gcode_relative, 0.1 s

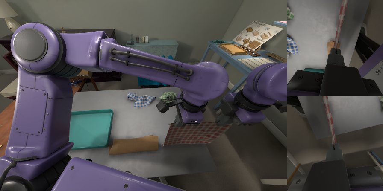R 361 -236 242, 0 0 -100, 97 24 0, 2. L 320 -76 241, -1 0 -100, -97 -25 1, 2. Base. Camera 126 18 590, 64 15 -75, 23 -97 0

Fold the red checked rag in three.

T1 G91 G1 X0.3 Y0.4 Z4.8 A0.0 B0.0 C0.0 S0.6
T2 G91 G1 X-1.2 Y0.5 Z4.6 A0.0 B0.0 C0.0 S0.0
